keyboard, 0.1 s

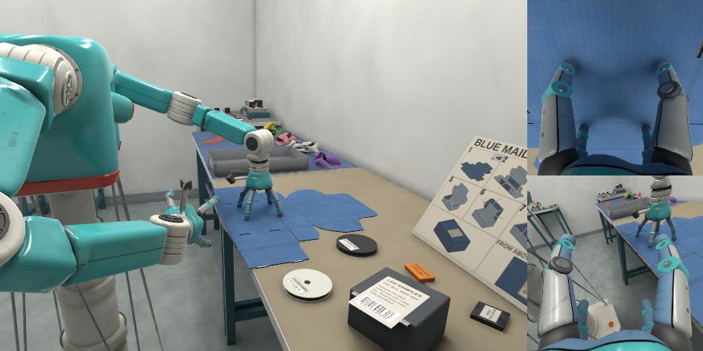R -168 323 726, -3 25 97, 59 78 -19, 126, tips 0 -73 123, 73 0 123, 0 72 123, -72 0 123. L -14 417 1004, 0 100 0, -88 0 48, 126, tips 0 72 123, 72 0 124, 0 -72 123, -73 0 123. Base. Camera 1229, 0 29 96, 100 0 0

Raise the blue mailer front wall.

L> x11
